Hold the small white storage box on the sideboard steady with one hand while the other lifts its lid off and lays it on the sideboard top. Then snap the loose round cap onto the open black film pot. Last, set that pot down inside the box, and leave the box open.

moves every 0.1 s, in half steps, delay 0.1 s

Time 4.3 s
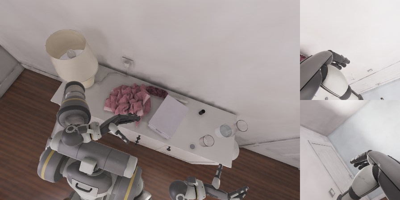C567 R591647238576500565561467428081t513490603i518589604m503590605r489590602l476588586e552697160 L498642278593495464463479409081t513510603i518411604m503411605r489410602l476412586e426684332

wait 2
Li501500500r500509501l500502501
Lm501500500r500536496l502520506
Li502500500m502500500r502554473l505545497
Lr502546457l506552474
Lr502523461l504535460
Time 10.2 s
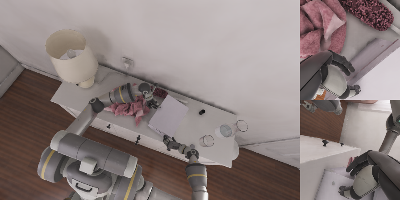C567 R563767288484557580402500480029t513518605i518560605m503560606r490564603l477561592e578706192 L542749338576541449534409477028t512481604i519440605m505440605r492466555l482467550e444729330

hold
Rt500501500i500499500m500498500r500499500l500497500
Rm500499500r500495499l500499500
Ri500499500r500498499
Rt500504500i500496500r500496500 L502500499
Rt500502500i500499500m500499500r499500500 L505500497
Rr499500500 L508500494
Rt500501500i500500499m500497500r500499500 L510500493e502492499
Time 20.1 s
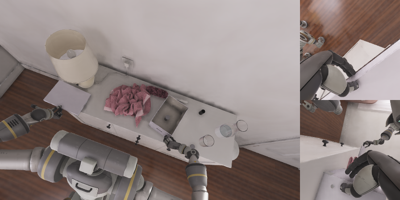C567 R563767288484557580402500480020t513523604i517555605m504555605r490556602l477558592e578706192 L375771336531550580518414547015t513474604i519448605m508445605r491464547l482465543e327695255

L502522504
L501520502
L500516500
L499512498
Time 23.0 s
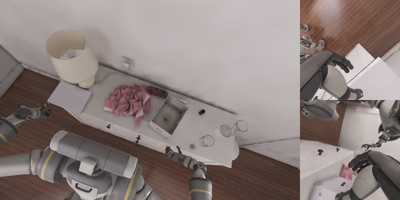C567 R566756270484557580402500480060t512503604i518575605m503576605r490576602l477577591e568694178 L359757334531550581518414547045t513489605i519432605m505432605r492466555l482467549e331688239

L482472500
L491486500l500501500
hold
hold
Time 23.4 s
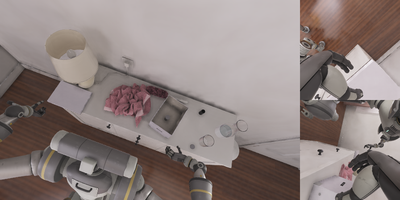C567 R566756270484557580402500480060t512503604i518575605m503576605r490576602l477577591e568694178 L356752334531550581518414547045t513489605i519432605m505432605r492466556l482467550e332688237

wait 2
Rt500498500i499502500m500495499r500499500
Rt500494500i498507500m500481492r500486497l501494502
Rt500490500i496511499m501464474r500467484l503473499
Rt500489499i496511498m502467462r502460464l506456482
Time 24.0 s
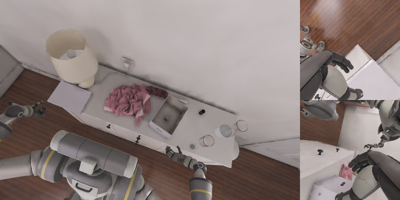C567 R566756270484557580402500480060t512500604i516580606m503564601r490568601l477574592e568694178 L356752334531550581518414547045t513489605i519432605m505432605r492466556l482468550e332688237

Rt500492499r502473459l505462462
Rr502489472l502482462
Rm500498494l500499475
Rm500500496l500501493
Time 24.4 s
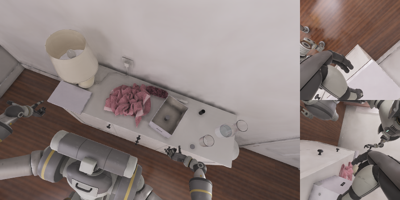C567 R566756270484557580402500480060t512490603i513588604m505537566r492534560l482531556e569694178 L356752334531550581518414547045t513489605i519432605m505432605r492466556l482468550e332688237

Ri500495501r500500496l500501496
R504502503499506503500t500504501i500490498m500500498l500500498
R509502504498514505500t500507501i500487493
R514502506495526507500t500509498i500488489
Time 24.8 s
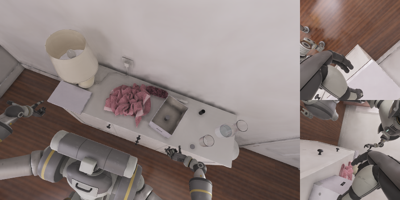C567 R566756270486558581401499483055t512492604i513581604m505537563r492533556l482533550e568694177 L356752334531550581518414547045t513489605i519432605m505432605r492466556l482468550e332688237

R519504511492538511500t500511493i500490489
R527506513492550515500t500511488i500496494
R533508512491558518500t500510488i500497497
R535508511490560521500t500506500i500495499m500500499
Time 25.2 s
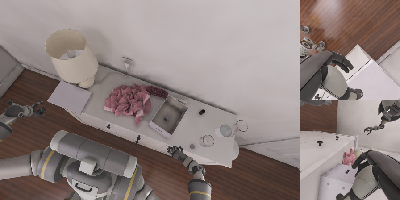C567 R572757273505562578402489515035t513506596i513569592m505536562r492533556l482533550e566692175 L356752334531550581518414547045t513489605i519432605m505432605r492466556l482468550e332688237

R539508510489562522500t500497502i500500499m500501500
R539508510489562522500t500501498i500501500m500501500
R538508508489560523500t500505496i500496499m500500499
R538506508490560525500t501515495i502488497m500500497r500500498l501500498
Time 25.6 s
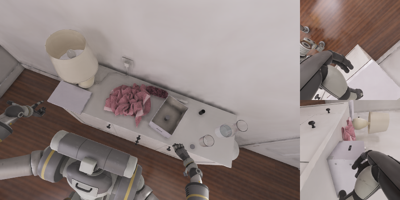C567 R581759275528571565422478558032t513508594i513568591m505537562r492533556l482533550e564691173 L356752334531550581518414547045t513489605i519432605m505432605r492466556l482468550e332688237

R538506508490560525500t500498499i500501500m500499500r500501500l501500500
R536506509493558526500t500497499i499504501l500500501
R536504509494558528500t500495499i499507502r500500501
R539504510492558529500t500498499i500503501
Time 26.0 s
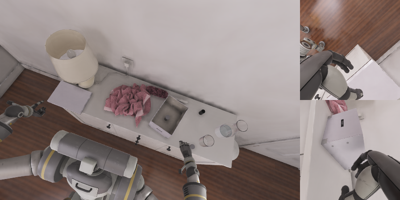C567 R590761276537582545461470587028t513511592i513566591m505536562r492534555l482533550e564692173 L356752334531550581518414547045t513489605i519432605m505432605r492466556l482468550e332688237

R539504510492558529500
R540504509494558528500i500501500
R543504505492558529500e517500525
R542504503493558530500e520494530
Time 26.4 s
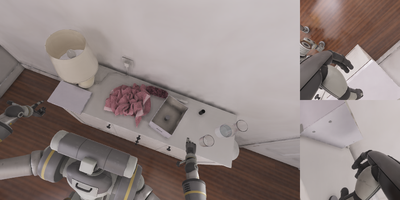C567 R598762277533591524509472596029t513510591i513568592m505536562r492534556l482533550e568692177 L356752334531550581518414547045t513489605i519432605m505432605r492466556l482468550e332688237

R542504503493558530500e520500530
R540502500491556531500e519508528
R538506499491554531500
R530512498492546529500
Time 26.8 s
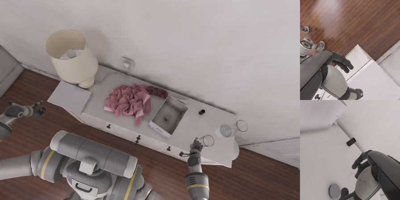C567 R607764276516598507554485583029t513510591i513568592m505536562r492534556l482533550e572693184 L356752334531550581518414547045t513489605i519432605m505432605r492466556l482468550e332688237

R523520497494538523500
R514528497495528516500
R508534498496516509500
R504528498497506504500
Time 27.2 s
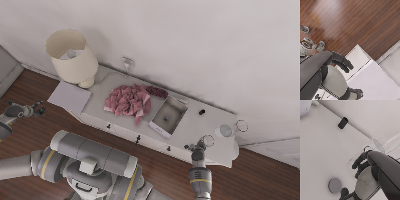C567 R610769276501600500574499567029t513510591i513568592m505536562r492534556l482533550e575697188 L356752334531550581518414547045t513489605i519432605m505432605r492466556l482468550e332688237

R502520499
R498512501
hold
hold
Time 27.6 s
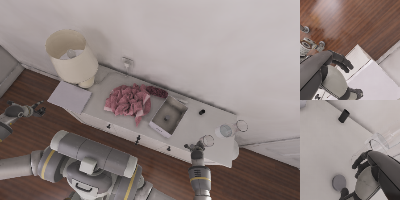C567 R611773276500600500575500566029t513510591i513568592m505536562r492534556l482533550e576698189 L356752334531550581518414547045t513489605i519432605m505432605r492466556l482468550e332688237

R500500500
hold
R500508500
R497518499
R497528499
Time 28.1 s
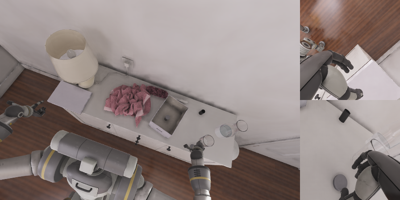C567 R610775276500600500575500566029t513510591i513568592m505536562r492534556l482533550e576699189 L356752334531550581518414547045t513489605i519432605m505432605r492466556l482468550e332688237

R499532498
R499530498
R499524498
R500516500
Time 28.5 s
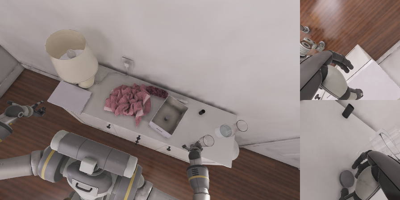C567 R610781275500600500575500566029t513510591i513568592m505536562r492534556l482533550e577701191 L356752334531550581518414547045t513489605i519432605m505432605r492466556l482468550e332688237

R500508500
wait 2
R500502500t500502500i500499500
Rt500506500i500495500
hold
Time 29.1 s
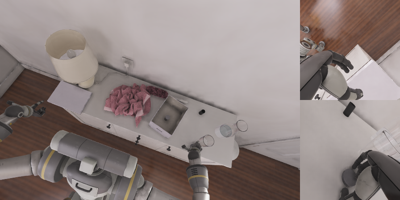C567 R610782275500600500575500566027t513512591i513567591m505536562r492534556l482533550e577701191 L356752334531550581518414547045t513489605i519432605m505432605r492466556l482468550e332688237

Ri501495500
R500502500i501495500
Ri501495500
Rt500501500
